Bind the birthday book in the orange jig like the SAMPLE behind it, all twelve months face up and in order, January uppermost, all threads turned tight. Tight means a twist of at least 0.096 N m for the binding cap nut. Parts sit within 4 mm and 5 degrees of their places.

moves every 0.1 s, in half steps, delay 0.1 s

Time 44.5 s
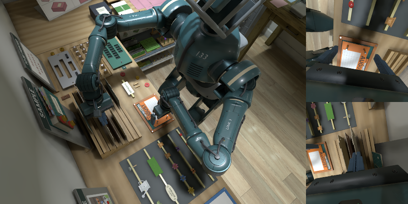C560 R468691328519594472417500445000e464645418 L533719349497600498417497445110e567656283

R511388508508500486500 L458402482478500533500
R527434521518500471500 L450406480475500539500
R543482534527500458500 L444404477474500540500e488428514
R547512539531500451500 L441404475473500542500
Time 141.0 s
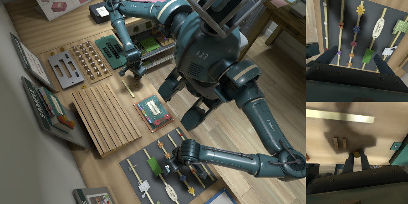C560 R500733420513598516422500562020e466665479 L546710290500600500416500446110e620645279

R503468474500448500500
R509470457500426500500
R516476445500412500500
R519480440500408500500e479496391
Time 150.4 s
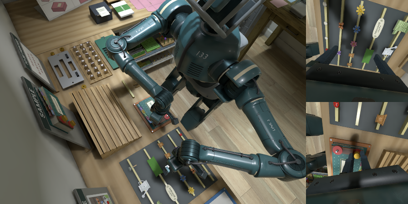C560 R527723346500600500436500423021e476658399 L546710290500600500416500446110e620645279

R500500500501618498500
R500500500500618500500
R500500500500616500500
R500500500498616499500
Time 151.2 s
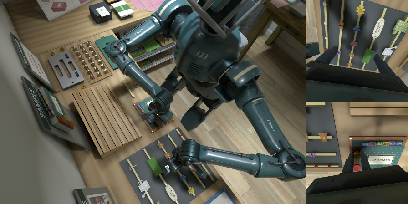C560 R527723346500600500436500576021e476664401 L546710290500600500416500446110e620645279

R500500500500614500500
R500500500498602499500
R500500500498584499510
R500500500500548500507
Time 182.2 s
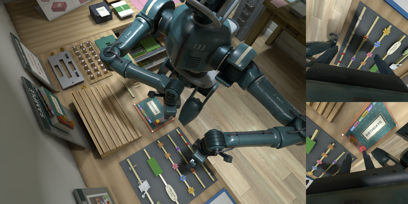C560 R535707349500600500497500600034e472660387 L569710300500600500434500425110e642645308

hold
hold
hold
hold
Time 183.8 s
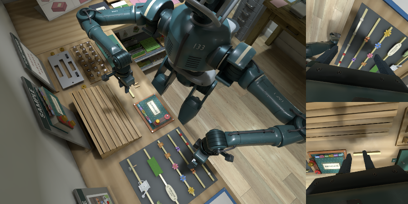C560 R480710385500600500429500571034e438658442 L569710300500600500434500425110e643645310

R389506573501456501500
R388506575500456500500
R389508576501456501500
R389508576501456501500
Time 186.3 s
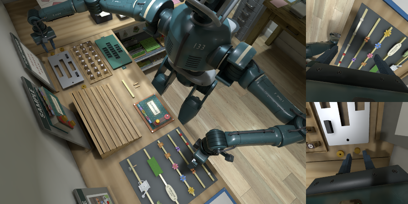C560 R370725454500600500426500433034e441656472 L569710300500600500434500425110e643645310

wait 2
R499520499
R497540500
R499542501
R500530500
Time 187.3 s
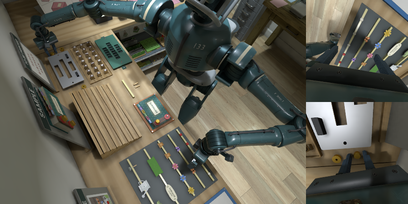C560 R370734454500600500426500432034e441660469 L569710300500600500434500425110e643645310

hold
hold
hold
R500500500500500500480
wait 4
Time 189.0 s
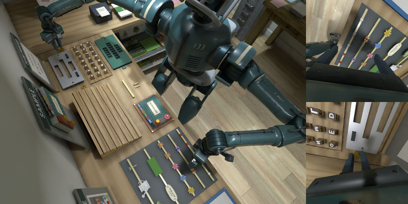C560 R387718451499600500453500412020e449650491 L569710300500600500434500425110e643645310

R608502427501442499500
R607502428499444499500
R611502427499444499500
R610502428500444497500
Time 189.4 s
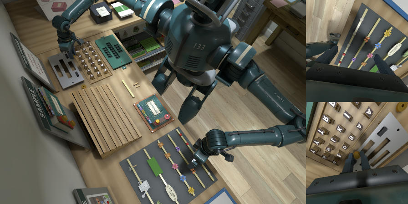C560 R410718436499600500495500400020e453649496 L569710300500600500434500425110e643645310

R610502425500442497500
R610502425501442499500
R608502430500444500500
R607502428499444499500e468516449
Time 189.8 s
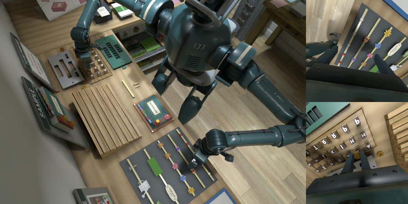C560 R434718421500600501537501407020e450650492 L569710300500600500434500425110e643645310

R607502428499444499500e464514434
R607500428500444500500e462520418
R610500428500444500500e464526403
R610500428501446499500
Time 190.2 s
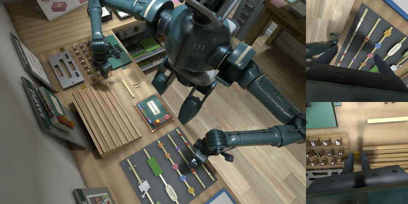C560 R458719406499600500572500431020e443654478 L569710300500600500434500425110e643645310

R610502428501444499500
R608502430499444499500
R611500430499444499500
R610500431500446500500
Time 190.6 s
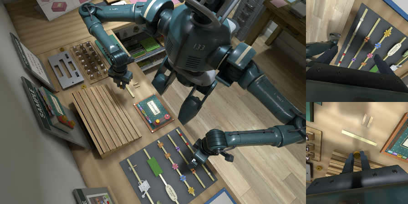C560 R482719390500600500594500467020e438661451 L569710300500600500434500425110e643645310

R611500427500444500500e533512350
R608500430499444499500
R611500430499442499500
R611500430500444500500
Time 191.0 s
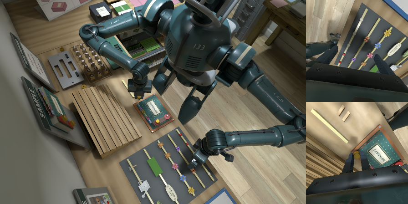C560 R505719375500600500600500508020e445664419 L569710300500600500434500425110e643645310

R608500430500444500500
R610500431499444499500
R601500437499448499500
R582500448499458499500
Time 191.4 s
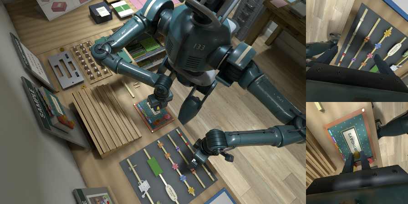C560 R529719360500600501587500549020e463664394 L569710300500600500434500425110e643645310

R555500464499472499500
R525498483499486499500
hold
R499500499
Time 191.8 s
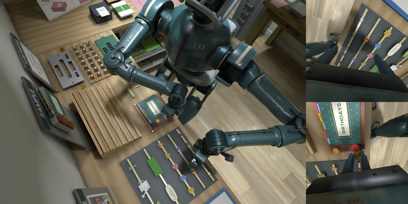C560 R542719352500600500574500568020e475663384 L569710300500600500434500425110e643645310

hold
hold
hold
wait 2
R494502506
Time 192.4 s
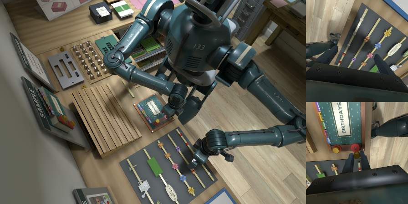C560 R542719352500600500574500568020e475663385 L569710300500600500434500425110e643645310

R489504511
R486506514
R486506511
R492506506
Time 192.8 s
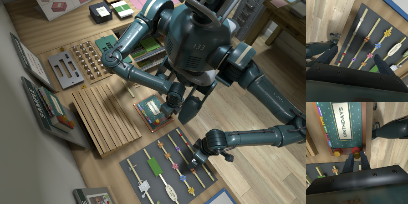C560 R540720354500600500574500568020e473664386 L569710300500600500434500425110e643645310

R499506501
R501506499
R501506499
R501506499
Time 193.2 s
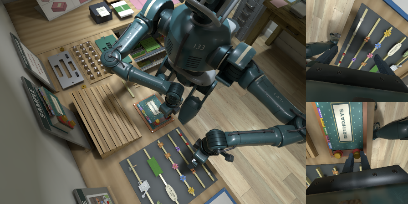C560 R539722355500600500574500568020e472664387 L569710300500600500434500425110e643645310

R500506500
R500506500
R500504500
R500502500
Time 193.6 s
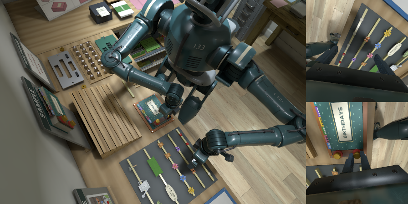C560 R539723355500600500574500568020e472665387 L569710300500600500434500425110e643645310

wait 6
R500502500500534500500
R500502500500572500500
R500502500500596500500e503526506
R500502500500612500500
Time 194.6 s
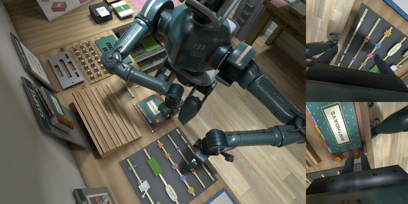C560 R539723355500600500588500547020e472666387 L569710300500600500434500425110e643645310

R500502500500616497500
R500502500500618497500
R500502500501616499500e506530508
R500502500500618500500
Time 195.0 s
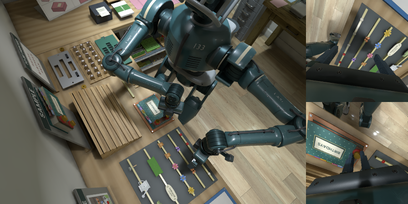C560 R539723355500600500593500464020e473672388 L569710300500600500434500425110e643645310

R500502500500618500500
R500502500501616499500e503518506
R499502501501616499500e500508503
R499502501500618500500
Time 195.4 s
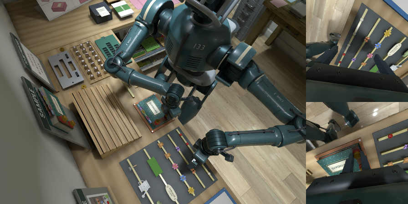C560 R539723354500600500533500405020e474677390 L569710300500600500434500425110e643645310

R499502501500616500500e500500500
R499502501500618500500
R499502501500618500500e499496499
R499502501501616499500
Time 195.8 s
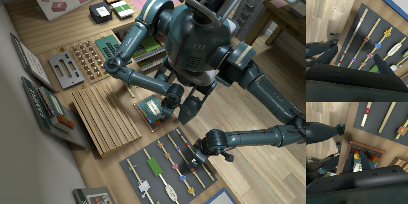C560 R539723354500600500447500415020e475678390 L569710300500600500434500425110e643645310

R499502501501618499500e496492499
R499502501501618499500
R499502501500616500500e500498500
R499502501500616500500e500498500
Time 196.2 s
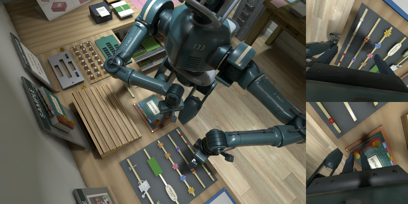C560 R539723354500600500401500487020e474677390 L569710300500600500434500425110e643645310

R499502501501616499500e500500500
R499502501501618499500e499500501
R499500501501618499500
R499502501500614500500e500500500
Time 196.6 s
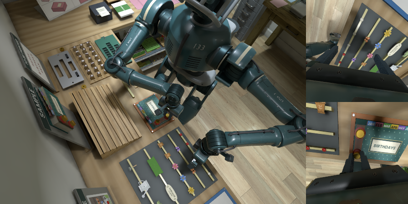C560 R539723354500600500426500568020e474677390 L569710300500600500434500425110e643645310

R499502501500602500500
R500502500500586500510e501506501
R500502500500550500508
R500500500
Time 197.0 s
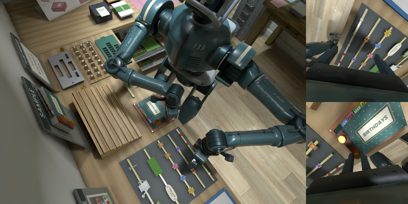C560 R539723354500600500493500600025e475678390 L569710300500600500434500425110e643645310

hold
R500500500500494500500
R500500500500468500500
R500500500500436500500
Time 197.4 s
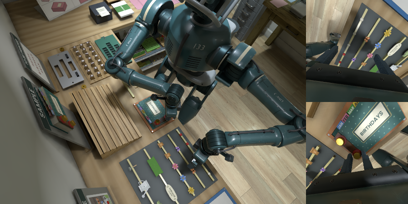C560 R539723355500600500499500600028e475678390 L569710300500600500434500425110e643645310

R500500500500412500500
R500500500500398500500
R500500500500392500500
R500498500500390500500
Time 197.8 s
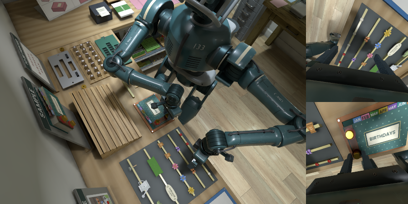C560 R539723355500600500442500581028e473674389 L569710300500600500434500425110e643645310

R500500500499390501500
R500500500499388501500
R500500500500390500500
R501500499500390500500
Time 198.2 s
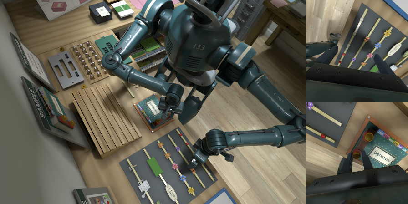C560 R539723355500600500401500512028e472668387 L569710300500600500434500425110e643645310

R500500500500390500500
R500498500500390500500
R500500500499390501500
R500500500499390501500
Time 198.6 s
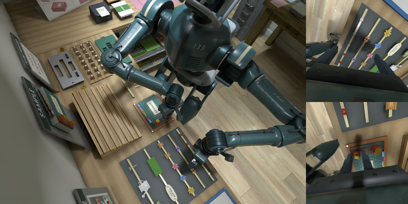C560 R539723355500600500424500435028e472663386 L569710300500600500434500425110e643645310

R500500500500392500500
R500500500500390500500
R500500500500390500500
R500500500499390501500
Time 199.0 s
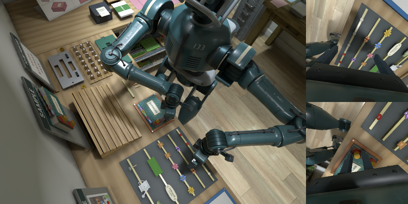C560 R539723355500600500496500400028e472660386 L569710300500600500434500425110e643645310

R500500500499390501500
R500500500501388501500
R501500499501390501500
R500500500499390501500
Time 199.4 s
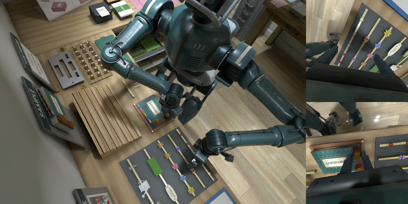C560 R539723355500600500572500430028e472656385 L569710300500600500434500425110e643645310

R500500500499390501500
R500500500500394500500
R500500500500406500500
R499500499500422500500
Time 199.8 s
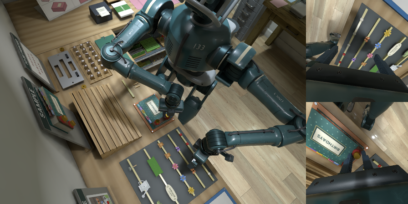C560 R539723355500600500600500505028e472654385 L569710300500600500434500425110e643645310

R500500500501452501500
R500500500
hold
hold
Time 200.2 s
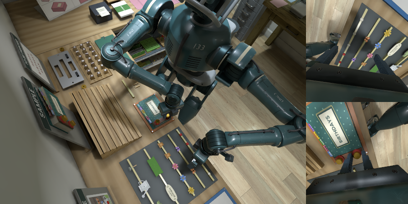C560 R539723355500600501591500542028e473653384 L569710300500600500434500425110e643645310

hold
R500500500499500499489
hold
R500500500500500500500
hold
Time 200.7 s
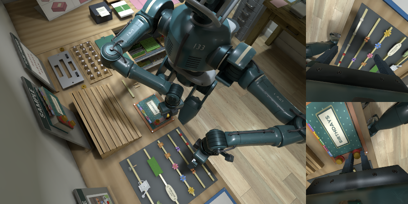C560 R539723355501600500591499542021e472653385 L569710300500600500434500425110e643645310

R500500500500506500500
R500500500500532500500
R500500500500564500500
R500500500500588500500
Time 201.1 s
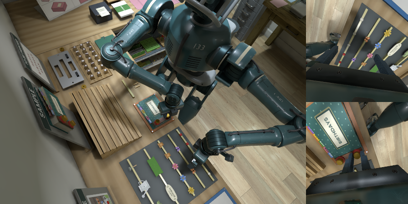C560 R539723355500600500595500532021e472653384 L569710300500600500434500425110e643645310

R500500500500602500500
R500500500501610499500
R500500500500612497500e494518506
R500500500499610499500
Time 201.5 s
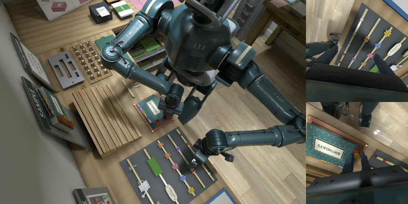C560 R539723355500600500592500461021e472655385 L569710300500600500434500425110e643645310

R500500500500612500500
R500500500501610499500
R500500500501612499500
R500500500500610500500
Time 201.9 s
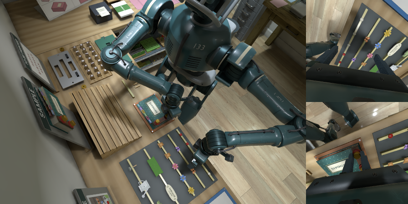C560 R539723354500600500533500406021e472658385 L569710300500600500434500425110e643645310

R500500500500610500500
R500500500499612499500
R500500500499612499500
R500500500501610499500
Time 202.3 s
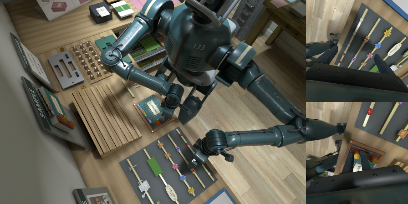C560 R539723354500600500453500412021e472661386 L569710300500600500434500425110e643645310

R500500500501610499500
R500500500500612500500
R500500500500610500500
R500500500500610500500e501528507
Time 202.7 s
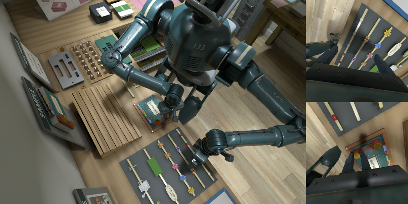C560 R539723354500600500403500476021e472665387 L569710300500600500434500425110e643645310

R499500501501610499500
R499500501501610499500
R500500500500610500500
R500500500500610500500
